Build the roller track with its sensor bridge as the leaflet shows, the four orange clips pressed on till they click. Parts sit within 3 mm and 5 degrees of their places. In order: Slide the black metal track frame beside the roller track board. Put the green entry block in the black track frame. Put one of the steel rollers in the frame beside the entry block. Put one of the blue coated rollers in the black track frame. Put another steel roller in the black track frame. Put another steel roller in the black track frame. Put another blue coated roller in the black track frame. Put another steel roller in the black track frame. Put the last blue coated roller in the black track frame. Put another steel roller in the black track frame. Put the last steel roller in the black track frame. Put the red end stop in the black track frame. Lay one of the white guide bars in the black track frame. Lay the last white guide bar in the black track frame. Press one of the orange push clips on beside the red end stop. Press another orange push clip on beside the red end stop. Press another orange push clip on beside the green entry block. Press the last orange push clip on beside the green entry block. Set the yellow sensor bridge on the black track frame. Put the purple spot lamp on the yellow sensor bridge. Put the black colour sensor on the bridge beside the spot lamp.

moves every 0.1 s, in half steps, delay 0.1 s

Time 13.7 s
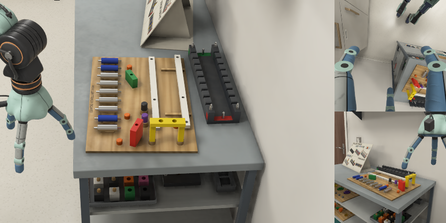C539 R438708477500600501518499598142t500418647i571541647m429541647e359618504

hold
R500492500
R503476499e500478500
R504458500e501456498
R507450499501500498500e501444498
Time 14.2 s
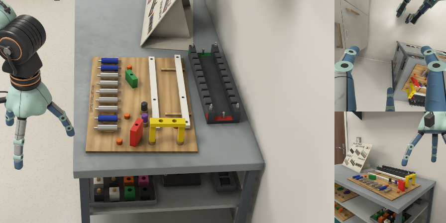C539 R437704477501600501518499598142t500418647i571541647m429541647e359616504

R504462500500500500500e501448498
R497470501e505452498
R493488501499500502500e505472498
R496502500
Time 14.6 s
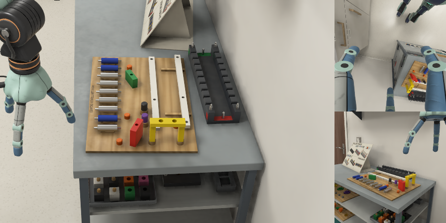C539 R438696477501600500518499598142t500418647i571541647m429541647e359605503

R496508500
hold
hold
hold
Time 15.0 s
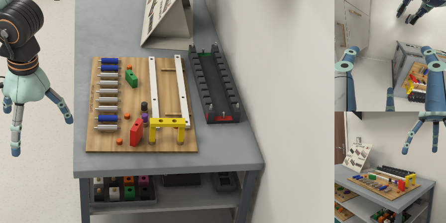C539 R437697477501600500518500598142t500418647i571541647m429541647e359604503

B501502501
B504506504
B507511508
B509516512
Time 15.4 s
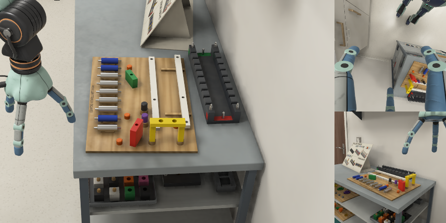C539 R439697480501600500517499599142t500418647i571541647m429541647e361604506

B512520515
B514524518
B516529521
B518532524
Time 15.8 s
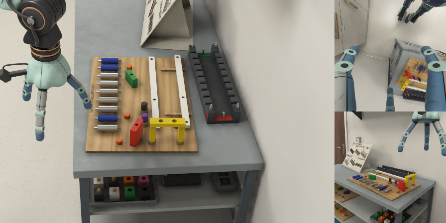C539 R447697492500600500512499599142t500418647i571541647m429541647e367604512

B520534526
B521536527
B521538528
B521538528
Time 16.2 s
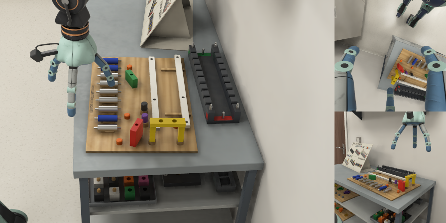C539 R459697514500600500504500600142t500418647i571541647m429541647e377604528

B521537527
B520535526
B519534525
B518531523
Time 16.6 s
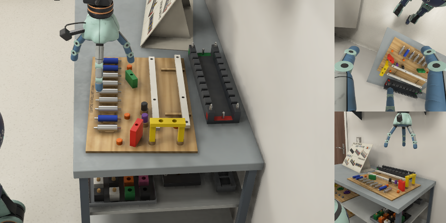C539 R471697541500600500495500600142t500418647i571541647m429541647e389604549

B517528521
B514524518
B511520515
B509515512
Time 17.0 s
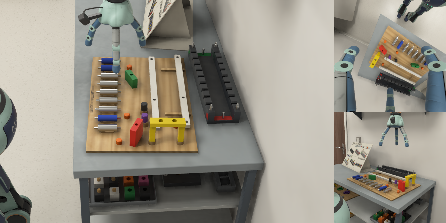C539 R477697558500600500490500599142t500418647i571541647m429541647e395604561

B506510508
B503505504
hold
hold
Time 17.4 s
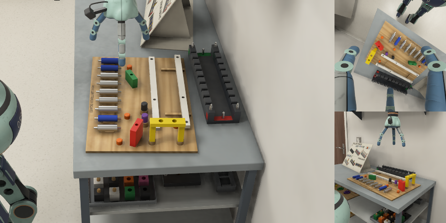C539 R479697563500600500488500599142t500418647i571541647m429541647e396604565

hold
hold
R503502503
R512508509500494500500
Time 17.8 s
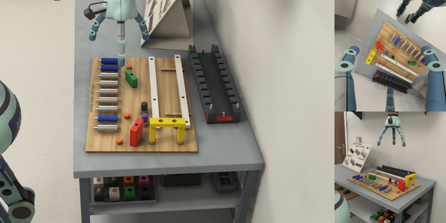C539 R478697563500600500488500599142t500418647i571541647m429541647e396604564

R522516520500484500500
R541530538500470500500
R560542554501460498500
R575552566501452498500
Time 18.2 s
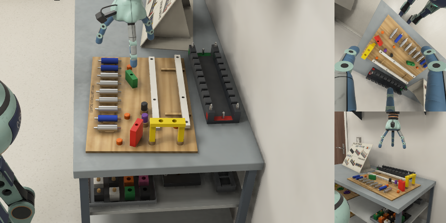C539 R487703570500600500469500595142t500418647i571541647m429541647e406607566

R582558574501446498500
R584560575499444497500
R584558575500444496500
R582558574501444496500
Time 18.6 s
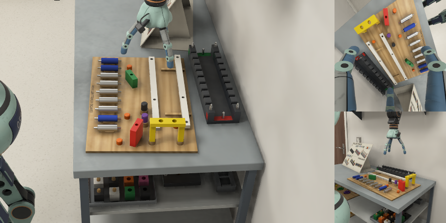C539 R502714584501600500437501578142t500418647i571541647m429541647e421614571

R582560574501444496500
R584560575500444496500
R585560577499444497500
R584558575499444497500
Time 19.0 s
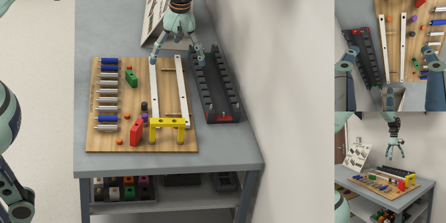C539 R520727600502600500411502545142t500418647i571541647m429541647e439629579

R584560575500444496500
R579560571500448496500
R573562566501452496500
R558558553501460496500
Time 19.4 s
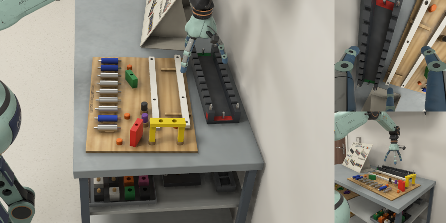C539 R537740616503600500400503506142t500418647i571541647m429541647e454652588

R545554539499470497500
R528540522499484497500
R513530510501492498500
R505514504
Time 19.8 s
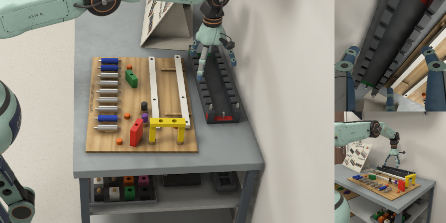C539 R546751624504600501401504487142t500418647i571541647m429541647e462678594

R502506501
hold
hold
Rt500496499i506504497m494504497
hold
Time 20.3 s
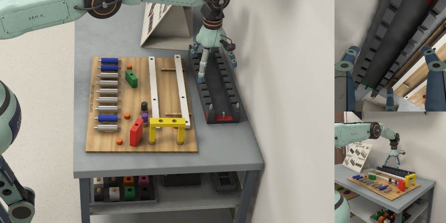C539 R546751624504600501401504486142t500417646i572541646m428541646e462679594

Rt500497499
hold
Rt500500499
hold
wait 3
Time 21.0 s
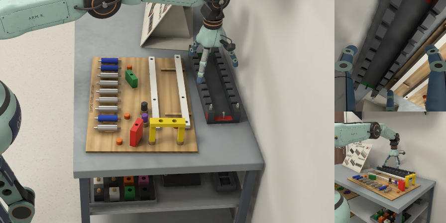C539 R546751624504600501401504486142t500414645i576544644m424544644e462678594

R498514499
R496528500
R496538500
R498544499501500498500
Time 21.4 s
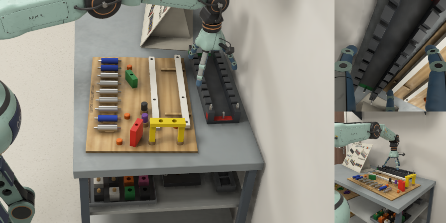C539 R545756624504600501401504486142t500414645i577545644m423544644e462679594

R500548500
R500546500
R500538500
R500526500
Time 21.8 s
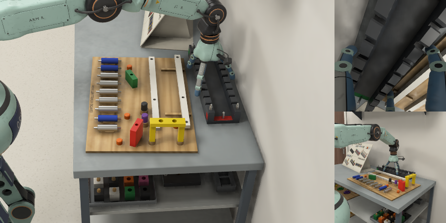C539 R545765624505600501401505487142t500414645i577545644m423544644e462681594

hold
R500504500
hold
hold
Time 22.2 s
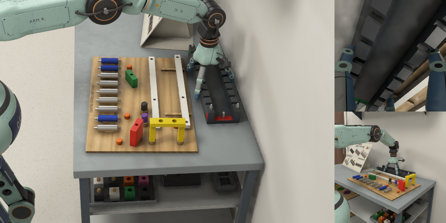C539 R545768624505600501401505487142t500414645i577545644m423544644e463683594

Rt500508502i490494503m510494503
Rt500509502
hold
Rt500499500i495497500m505497500
R500500500i496497500m504497500
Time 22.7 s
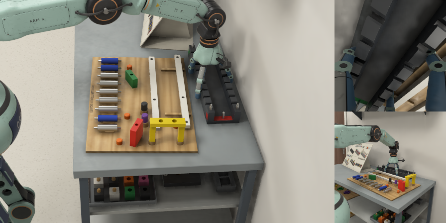C539 R545768624505600501401505487139t500418646i565538646m435538646e463683594

Ri496497500m499500500
Rt500500501i495497500m498501500
Ri495497500
Ri495496500
Ri495495501
Ri494495501
Ri494495501
hold
Ri495494501
Ri495494501
hold
Rt500504501i498496501m501499500
Rt500516504i482487502m518489504
Rt500530506i466477499m535479503
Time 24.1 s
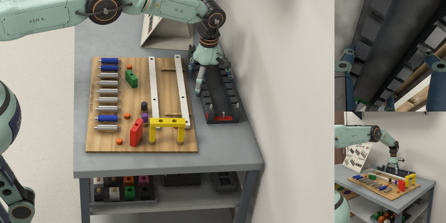C539 R545768624505600501401505487134t500418646i558537646m436538647e463683594

Rt500539505i454470493m546473499
Rt500538505i462470493m536473498
Rt500536505i474468494m523472498
Ri484466495m513470498
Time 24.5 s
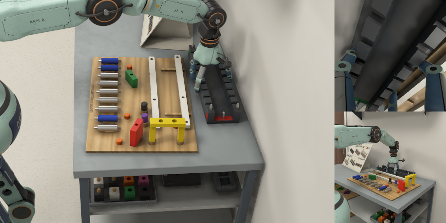C539 R545767624504600501401504487106t500422647i536536647m459536650e463684594

Ri486465495m511470498
Ri488465495m509469498
Ri489464495m507469498
Ri490464495m506469498
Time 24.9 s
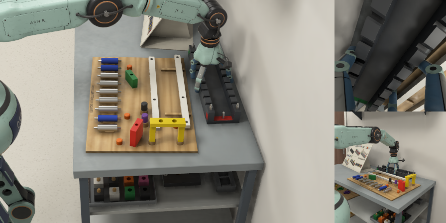C539 R545767624503600501401503486110t500417645i537535647m458535650e463685594

Ri492463495m504469498
R502496501
R502488501t500542506i494462495m502469498
R502476501i496462495m500469498
R502464501i497462495m499468498
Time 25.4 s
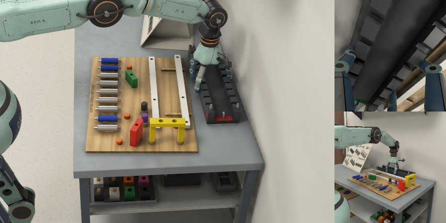C539 R545767623502600501401502486109t500417645i537534647m458534650e463685594

R502454501t500540506i475473492m525476495
R504444501
R502438501
R499452502
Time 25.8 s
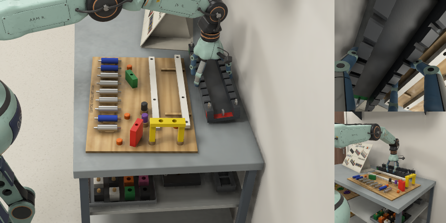C539 R545761623503600501401503486097t500422646i528535647m468534650e462681594

R497470501i487475494m512478497
R498518499t500527493i477480484m523480482
Rt500546479i469480481m532480475
R500492500t500517497i508504508m499500503
